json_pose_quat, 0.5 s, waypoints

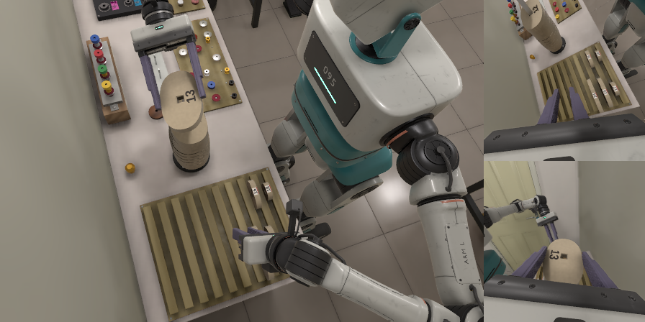R 452 -96 375, 9 93 -35, 95 -19 -25, 88. L 415 207 231, 16 -46 -87, -92 24 -30, 25. Base. Camera 553 338 1057, -23 -33 -92, -92 39 8
{"right": {"position": [0.452, -0.096, 0.375], "rotation": [0.435, -0.679, -0.464, -0.366], "gripper": 0.088}, "left": {"position": [0.415, 0.207, 0.231], "rotation": [0.072, 0.565, -0.785, 0.242], "gripper": 0.025}, "base": [0.000, 0.000, 0.000]}

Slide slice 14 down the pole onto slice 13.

{"right": {"position": [0.433, -0.134, 0.356], "rotation": [0.376, -0.610, -0.573, -0.398], "gripper": 0.083}, "left": {"position": [0.360, 0.287, 0.083], "rotation": [0.095, 0.678, -0.723, 0.093]}}
